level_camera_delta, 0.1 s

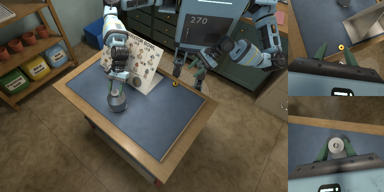R -155 748 527, -18 83 -53, -95 0 31, 47. L 271 720 653, -65 73 -21, -32 -1 95, 55. Base. Camera 903, 0 83 56, 100 0 0

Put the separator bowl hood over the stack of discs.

R500509500500500500490 L472544513501505494500 B500500500
